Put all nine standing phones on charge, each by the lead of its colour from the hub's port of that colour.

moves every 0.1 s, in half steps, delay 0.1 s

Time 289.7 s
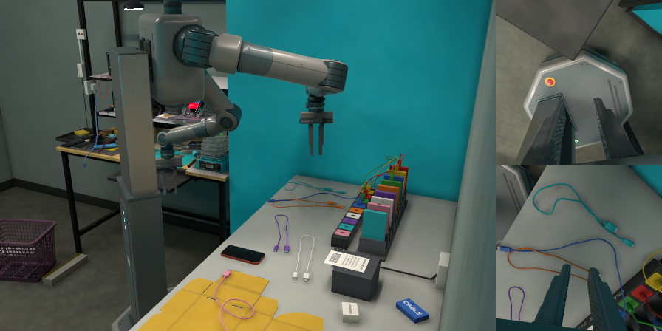C520 R573647695503598478599500513025e570557629 L411715749506597477597500526040e481618739

R471504433507410504500
R441522430511412507500
R415540426510412509500e493510408
R399554424505414505500e491516426
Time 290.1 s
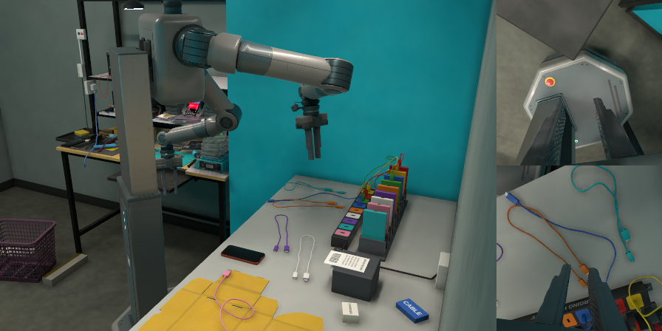C520 R568649683511599486579500561025e571554615 L411715749506597477597500526040e481618739

R413558432494420492500e492524465
R449558447482430473500
R498548467473446450500
R540534487469464433500
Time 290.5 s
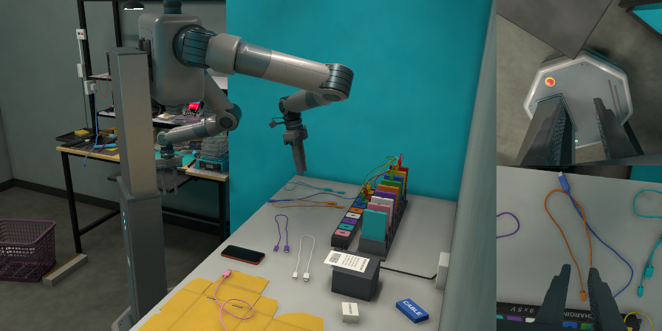C520 R556659672523597489544499590025e570558607 L411715749506597477597500526040e481618739

R567524504469478423500
R581524513471486417500
R576540516475490422500
R558566514482492438500
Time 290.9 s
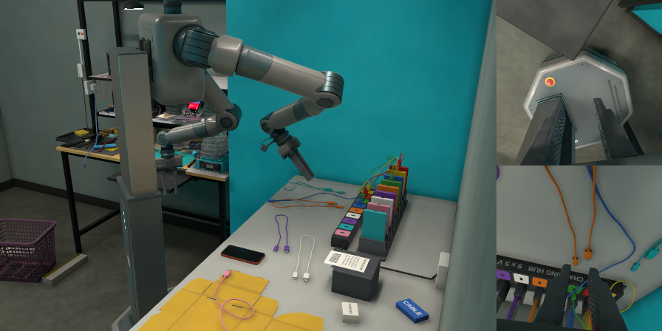C520 R567665672563575479530500595025e567567626 L411715749506597477597500526040e481618739

R535582508489496458500e449586574
R518578504
R506558501498500489500
R502532499
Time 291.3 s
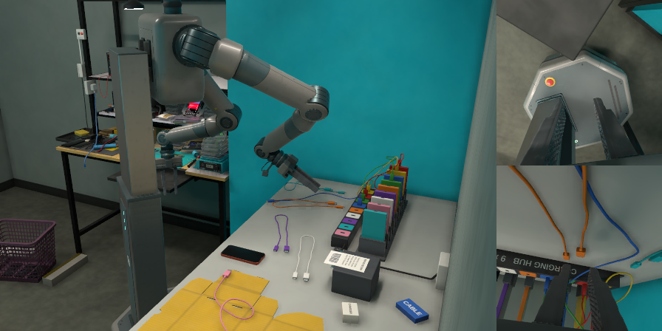C520 R573677674579556477528500596025e559581640 L411715749506597477597500526040e481618739

hold
hold
hold
hold
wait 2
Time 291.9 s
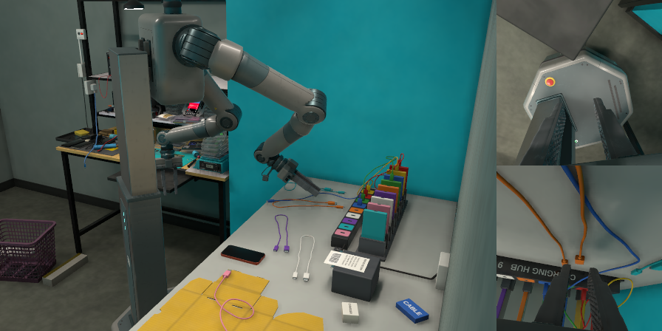C520 R574680674580556477528500596025e557584641 L411715749506597477597500526040e481618739

R500496500
hold
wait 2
R520504493500496500500e503502478
R543512486500494500500e505508454
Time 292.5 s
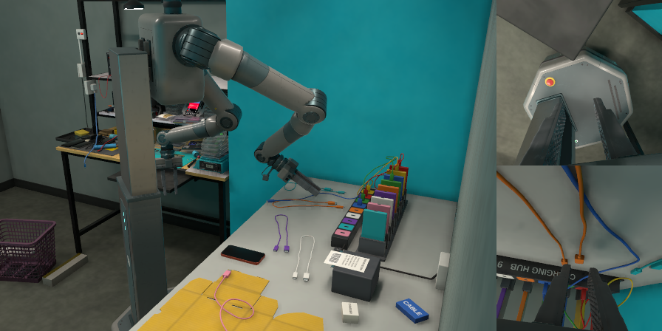C520 R574680674580556477528500596025e557584641 L411715749506597477597500526040e481618739

R565522478500492500500e504516433
R572530476500490500500e497524425
R556536481e488532438
R534538488500494500500e485532461
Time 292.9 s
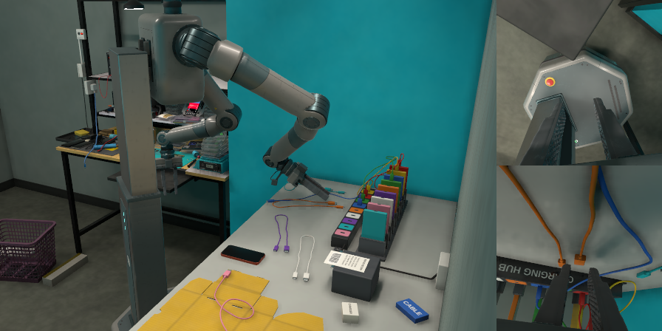C520 R584684671581556480524500597025e558587632 L411715749506597477597500526040e481618739

R511528496
hold
hold
R498500500
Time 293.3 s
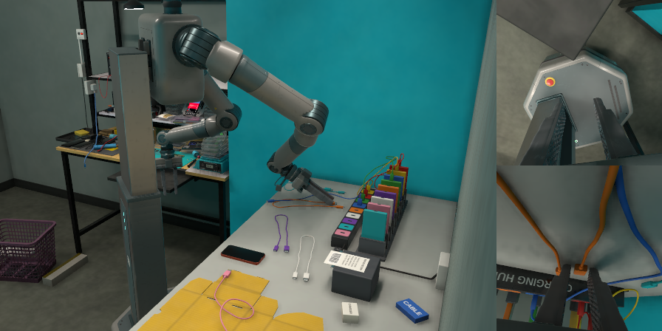C520 R587689670581556482522500598025e556591627 L411715749506597477597500526040e481618739

hold
hold
R498500500500500500475
hold
hold
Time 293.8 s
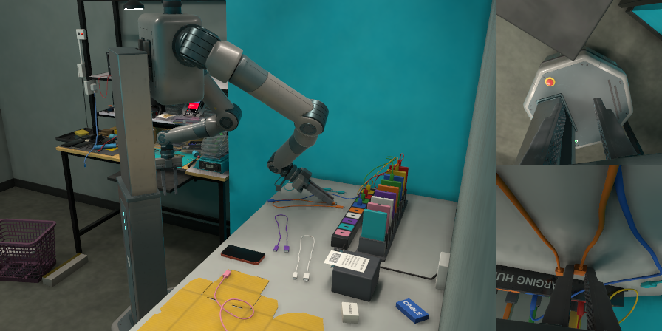C520 R587689670581556482522500598016e556591627 L411715749506597477597500526040e481618739

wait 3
R498476500
R497450497501502502500
R492416492504512511500
R479400483507526524500
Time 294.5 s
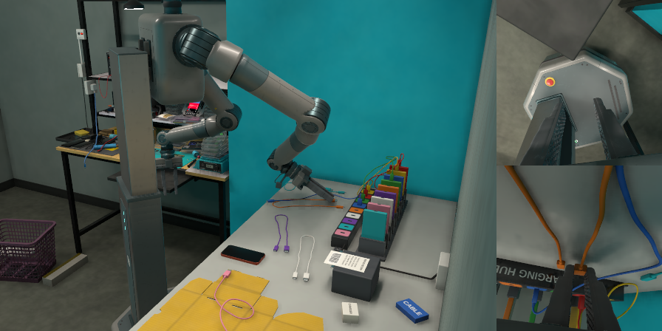C520 R587684670580557482522500597016e557589626 L411715749506597477597500526040e481618739

R469408474513544538500
R458426471521558548500
R452446470529566552500e520452433
R449456473533568551500
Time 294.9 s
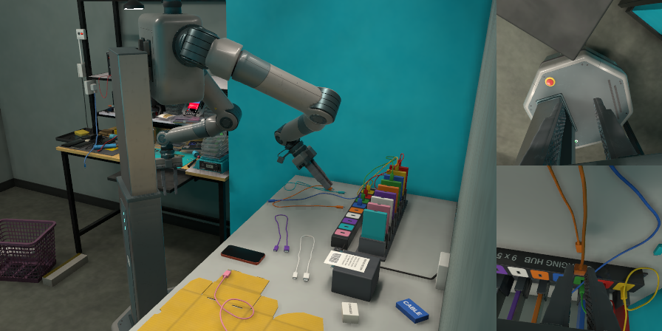C520 R582670666560574470546499589016e563579617 L411715749506597477597500526040e481618739

R448462475539570551500
R450464476545570546500
R455466473550570541500
R463468466553570535500
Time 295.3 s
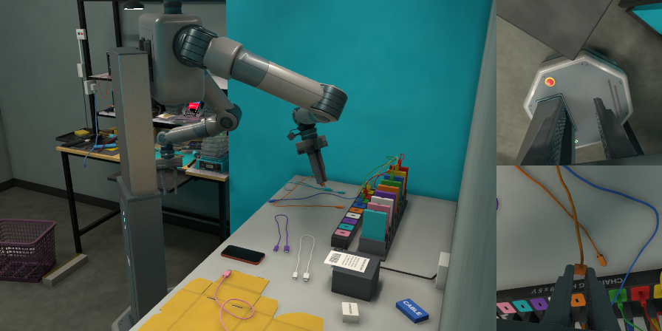C520 R574664662523593473578499563016e564573603 L411715749506597477597500526040e481618739

R474472453555568530500
R488476438556570524500
R500488432557570518500
R509498438559572510500
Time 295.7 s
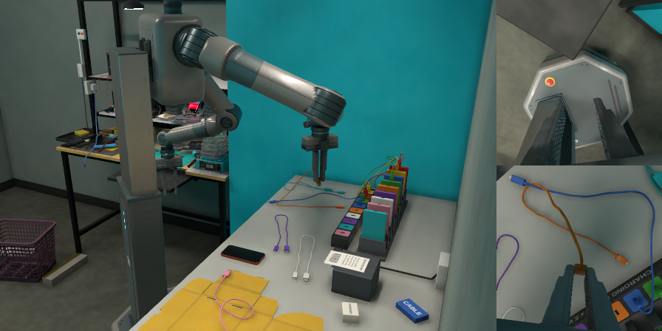C520 R570660653501600499596500527016e557570577 L411715749506597477597500526040e481618739

R512506460561572502500
R512510482561572496500
R521518497558572489500
R533528498555568486500
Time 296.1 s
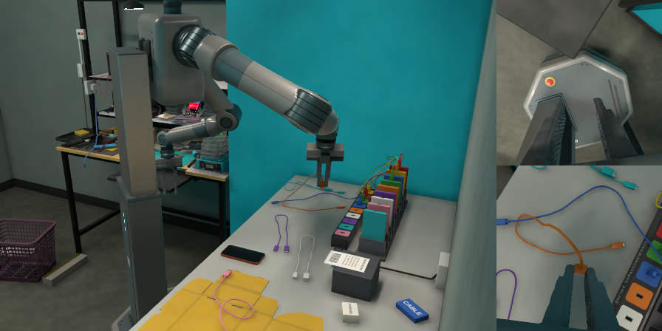C520 R573661647506594533599499484016e543567552 L411715749506597478597500526040e481618739

R564546482542550487500e458516467
R593560463527530492500
R616556445512514495500
R621540443
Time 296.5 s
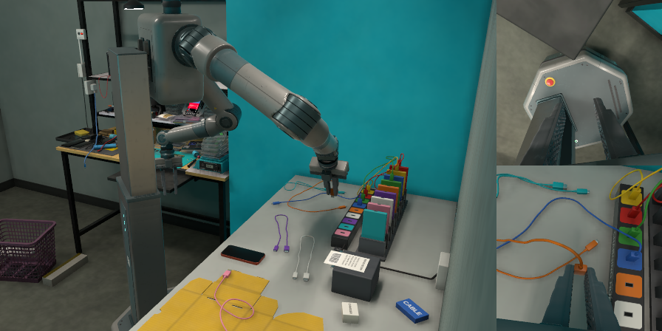C520 R584669643522584550591501458016e535569545 L411715749506597477597500526040e481618739

R604518451
R577506463500502498500
R542500477
hold
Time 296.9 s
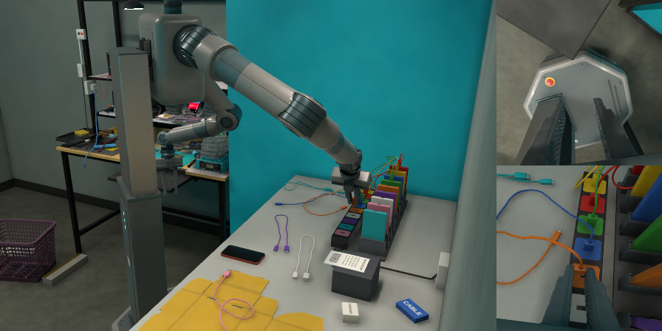C520 R601673635524583550590501456016e538569548 L411715749506597477597500526040e481618739

hold
hold
R498498501
hold
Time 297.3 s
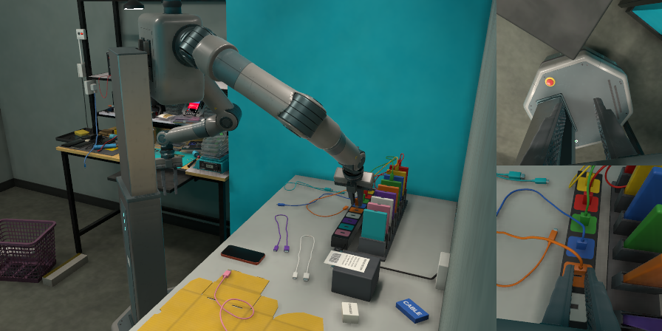C520 R603673634524583550590500456016e539569548 L411715749506597477597500526040e481618739

hold
hold
hold
hold
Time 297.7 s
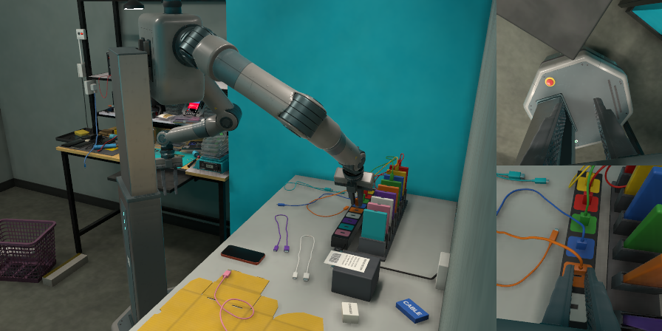C520 R603673634524583550590500456016e539569548 L411715749506597477597500526040e481618739

hold
R495498503
hold
hold
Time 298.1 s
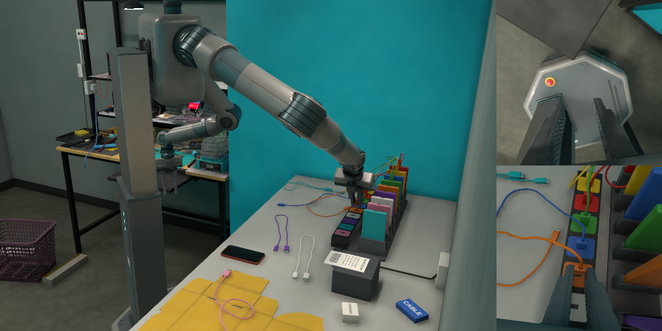C520 R603673634524583550590500456016e539569548 L411715749506597477597500526040e481618739

hold
hold
hold
hold
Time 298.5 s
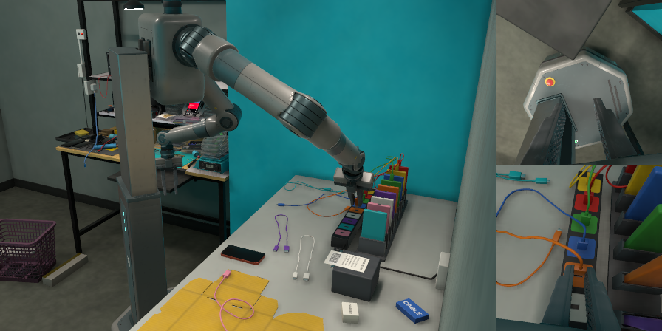C520 R603673634524583550590500456016e539569548 L411715749506597477597500526040e481618739

hold
hold
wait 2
R498502501
R498506501
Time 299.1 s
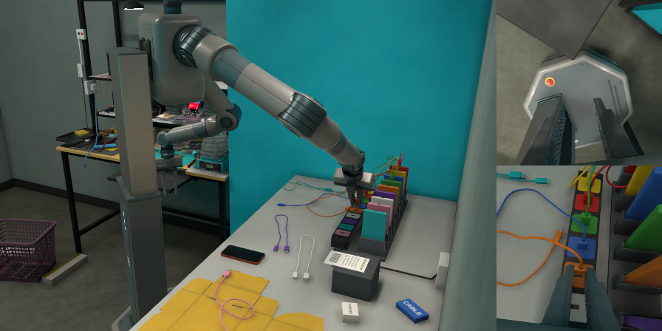C520 R603673634524583550590500456016e539569549 L411715749506597477597500526040e481618739

R498512501
R498512501
R498514501
R498516500
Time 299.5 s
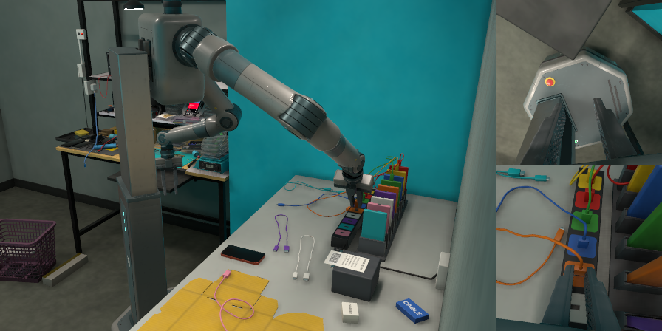C520 R603676634524583550590501456016e539570549 L411715749506597477597500526040e481618739

R498522500
R496528501
R496528501
R494526499
